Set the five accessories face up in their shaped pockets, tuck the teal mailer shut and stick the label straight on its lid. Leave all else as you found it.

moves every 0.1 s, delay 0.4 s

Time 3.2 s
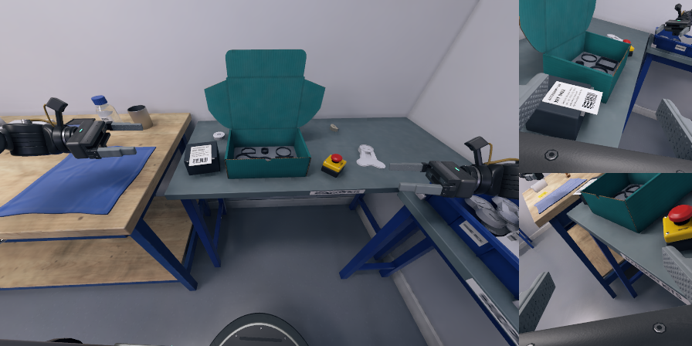C544 R590583332410526535541524588110e652583245 L414566354594516530530504405110e349578273

hold
R500498500 L500499500
R500494500e500495500 L500495500e500495500
R500489500e500488500 L500489500e500488500
R500483500e500482500 L500482500e500482500
R500478499e500479500 L500478499e500479500
R500473500e500476501 L500473499e500476501
R500471500e500474501 L500472500e500474501
R500473500e500474500 L500473500e500474501
R500474500e500475500 L500474500e500475500
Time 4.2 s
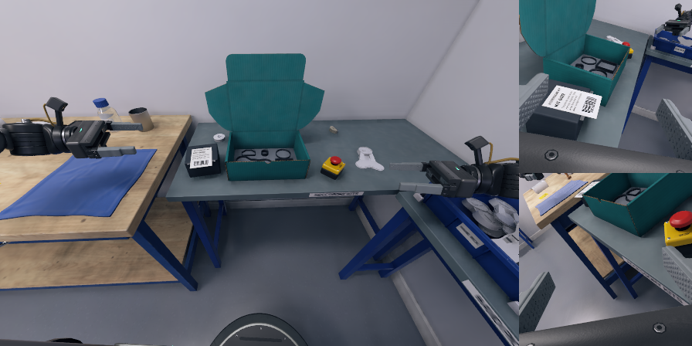C544 R590582332410526535541524588110e652583245 L414566354594516530530503405110e349578273

R500476500e500476500 L500475500e500476500
R500476500e500477500 L500476500e500476500
R500476500e500476500 L500476500e500476500
R500476500e500476500 L500476500e500476500
R500476500e500476500 L500476500e500476500
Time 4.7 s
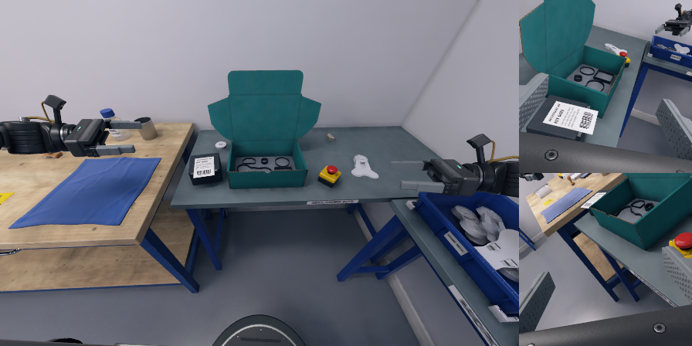C544 R590581332410526535541524588110e652582246 L414565354594516530530503405110e349577274

R500478499e500477499 L500478500e500477499
R500477500e500476499 L500476500e500476500
R500477500e500476500 L500477500e500477500
R500476500e500477500 L500476500e500477500
R500478500e500478500 L500479500e500478499
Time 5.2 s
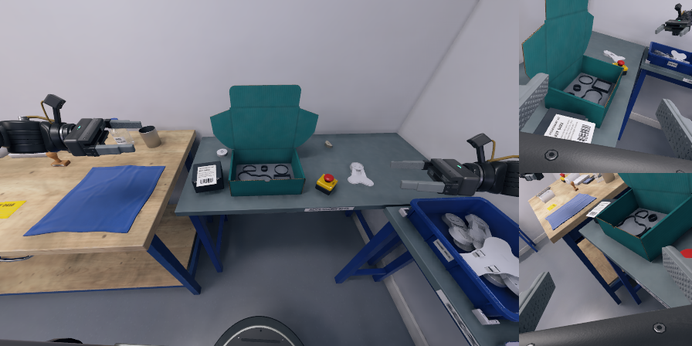C544 R590581332410526535541524588110e652582246 L414564354594516530530503405110e349577274

R500477500e500478500 L500477499e500478499
R500478500e500478500 L500478499e500478500
R500478499e500478500 L500478500e500478500
R500481500e500479499 L500481500e500479499
R500485500e499481499 L500485500e500481498
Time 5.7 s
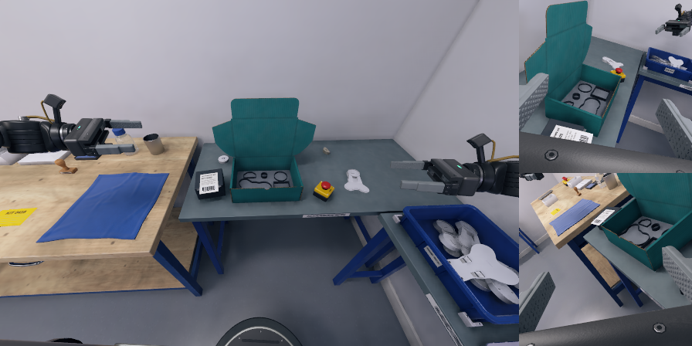C544 R590581332410526535541524588110e652582245 L414564354594516530530503405110e349577274

R500491500e499488499 L500491500e500488499
hold
hold
hold
hold
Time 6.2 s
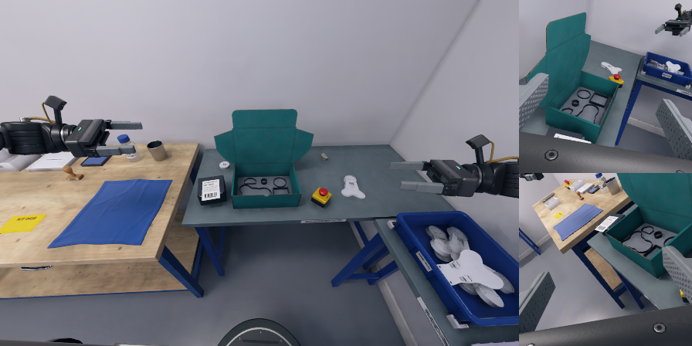C544 R590582332410526535541524588110e652582245 L414566354594516530530503405110e349578273

hold
hold
B505500500
B517500500
B532500500
B544500500
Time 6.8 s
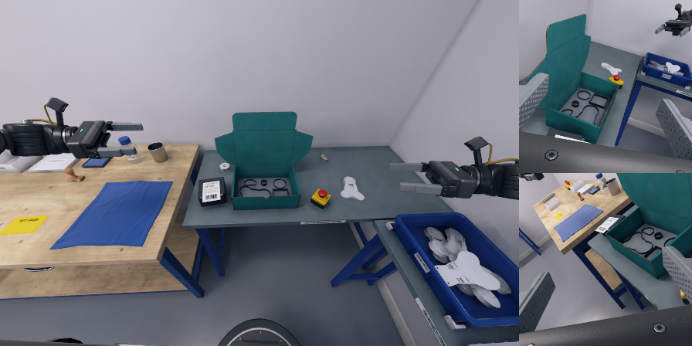C544 R590583332410526535541524588110e652583245 L414566354594516530530503405110e349578273

B554500500
B561500500
B563500500
B563500500
B557500500
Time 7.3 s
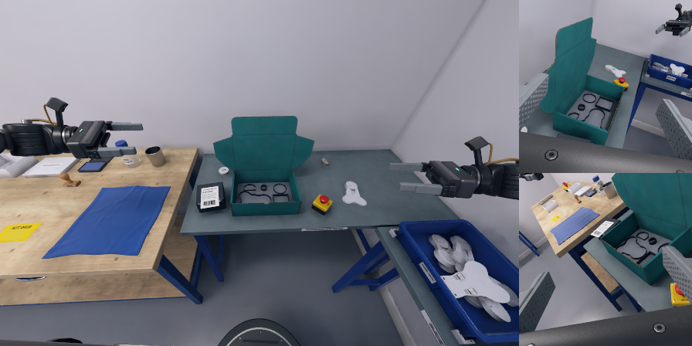C543 R590582332410526535541524588110e652583246 L414566355594516530530504405110e349578274

B549500500
B539500500
B525500500
hold
hold
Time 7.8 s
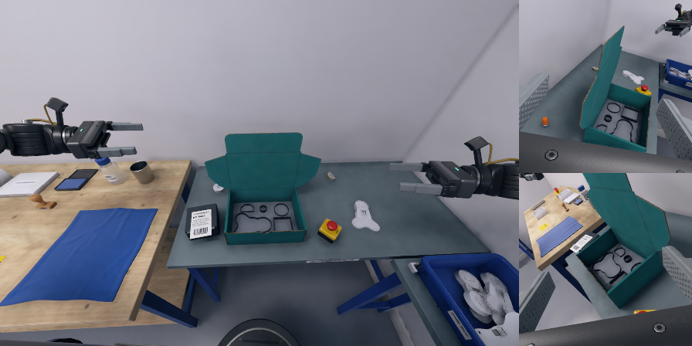C544 R590583332410526535541524588110e652583244 L414566354594516530530503405110e349578272

hold
L511517507498498503493 B501500500
L522538521496496506487
L529550528495495508500
L528548526495495508493
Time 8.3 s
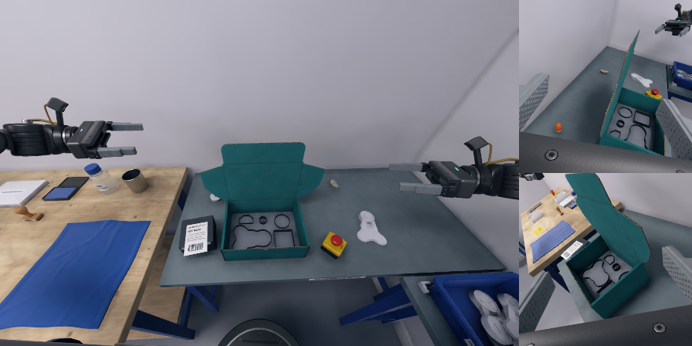C544 R590583332410526535541524588110e652583245 L414566354594516530530503405110e349578273

L527546522495494509500
L527545521495494509493
L527547523495494509500
L528548526495494508494
L527548526495494508500
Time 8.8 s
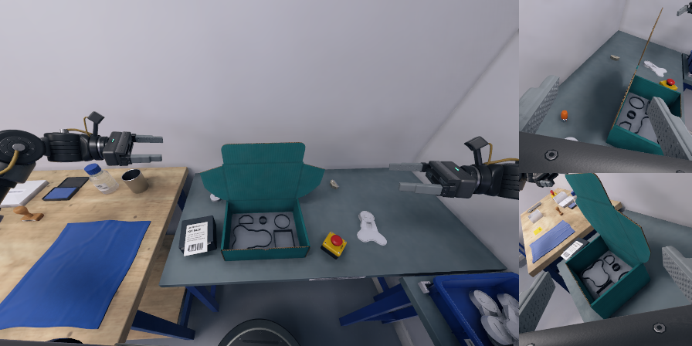C544 R590583331410526535541524588110e652583244 L423583362590527533535501406090e354583278

L527547524496494508493
L527547523496493509500
L527546523496493508493e530518520
L527547524495493508500
L527548524495493508494
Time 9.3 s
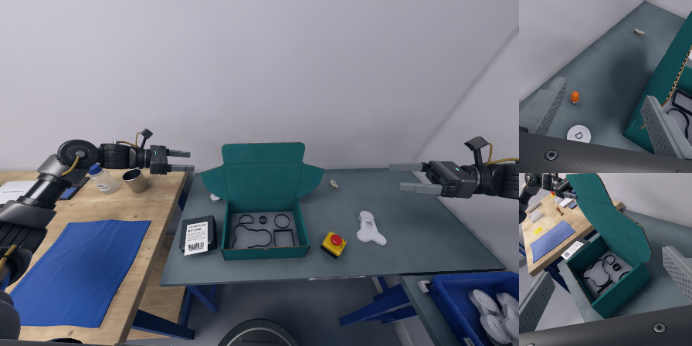C544 R590583332410526535541524588110e652583245 L437606374582542539543498410077e364591289

L527547525496493509500
L526547523496493509493
L527547524496493508500
L524543522496493507500
L516529514498495505500
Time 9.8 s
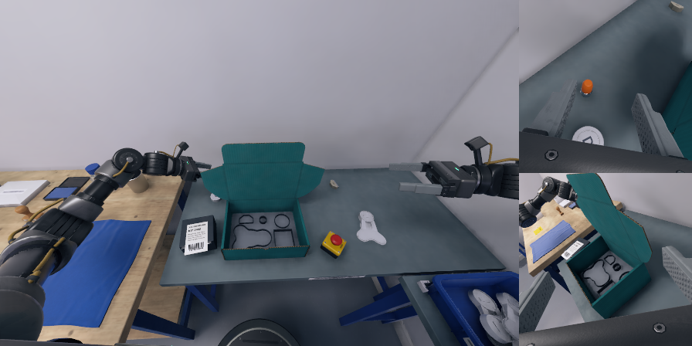C544 R590583332410526535541524588110e652583245 L450629386571555543553498415057e379599299

L506511506
L499501501500499501500
hold
hold
L505514505
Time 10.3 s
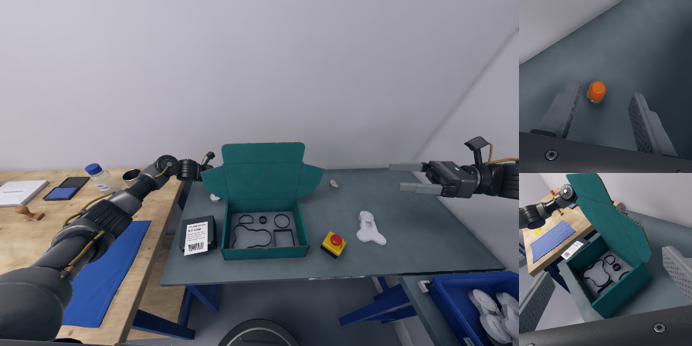C544 R590583332410526535541524588110e651583245 L462650396559566545561500421050e396602308

L510527509
L511531510
L508522508
L504512504
hold
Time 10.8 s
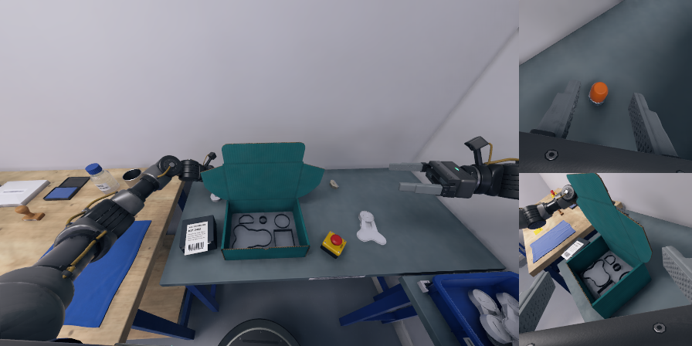C544 R590583332410526535541524588110e652583245 L463652397558567546562500421050e397603309

hold
hold
hold
L500500500500500500461
hold
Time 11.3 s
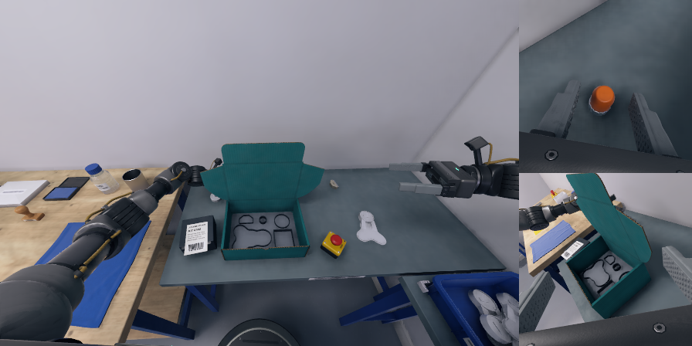C544 R590583332410526535541524588110e652583245 L466662400559567546562500421050e405604311

L500500499
hold
hold
hold
R500510509499503498493 L497492498
R501527524498508495500 L493477494
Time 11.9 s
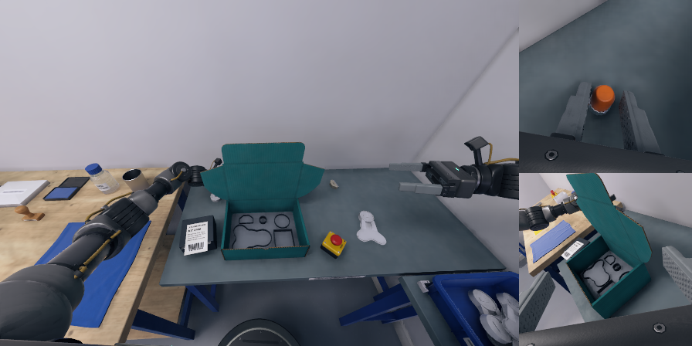C544 R590583332410526535541524588110e652583245 L466662400558567546562500421023e405604311

R501541536497513492486 L482472487e473500488
R501547541496515491500 L467483476
R501547542497515491494 L456492468500499500500
R501548542497515491500 L452487467500498500500
R502548541497516490493 L454476469500498499500
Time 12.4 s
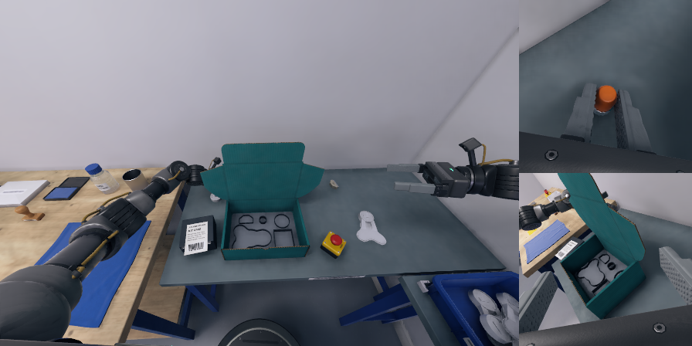C544 R590587336412529539546524586103e651584247 L465658399558567546562500421020e402604310

R504547541497517490500 L457469472500498499500
R504548541497517491493 L459464472500498500500
R504547541497516492500 L462462472499498500500
R503548541497516491494 L467461468499498500500
R504546540498517491500 L476462462499498499500
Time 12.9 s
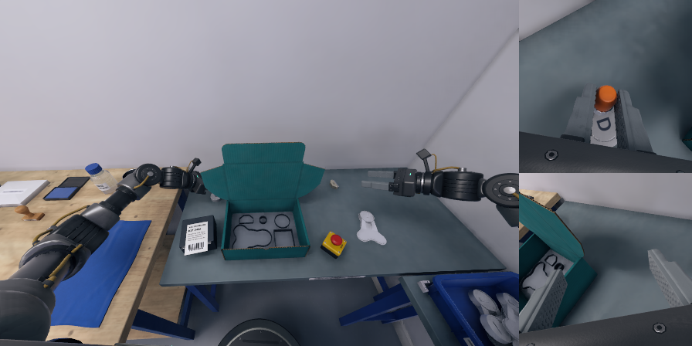C544 R591610356429543556568520571083e645593256 L446649386557567548564501423020e381604297

R503547540498517491493e470525522 L490467456500498500500
R504547540498517492500 L507475451500498500500
R504547540499517492493 L524484451500498500500
R505546539499517491500 L535492455500498499500
R504537531499513493500 L543499460500498499500
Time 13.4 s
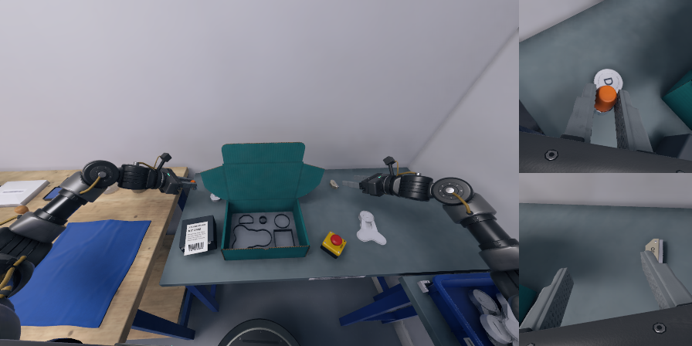C544 R593633376453555569586512549070e635603267 L429631370555567550567500426020e362595283

R502520517499508496500 L548504463499498499500
L552507470499498500500
R501500499 L555508478500498500500
L557511487500498500500
L557515496500498500500e548519539
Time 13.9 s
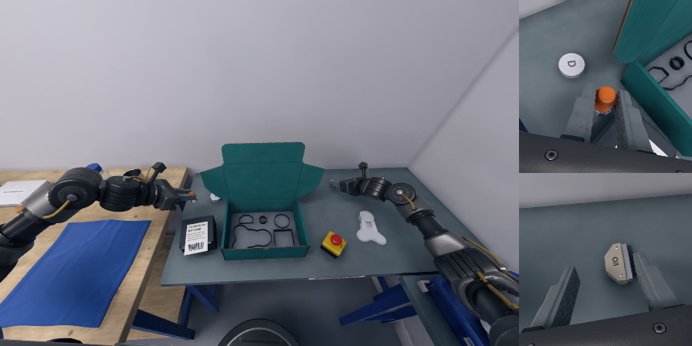C544 R595655395480561576597501525056e619612279 L440624348553567553570501429020e356593275

L557518504500497500500e551518536
L555519511500497500500
L553521515500498500500
L551524517500498500500
L548529516500498500500
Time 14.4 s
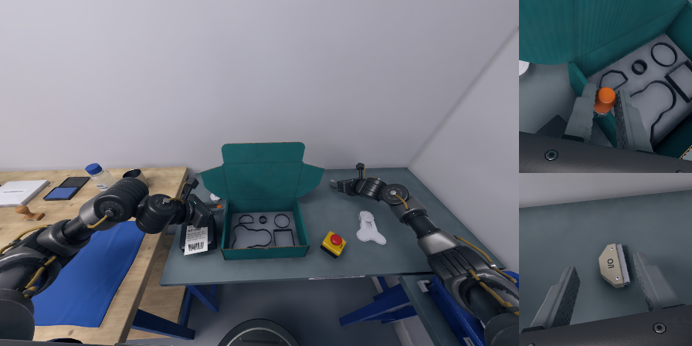C544 R595656396483562577598500522056e617613280 L466629338551567554573500431021e374604291

L543533515500498500500
L533535512501498499500
L520533508501499499500
L507524504
hold
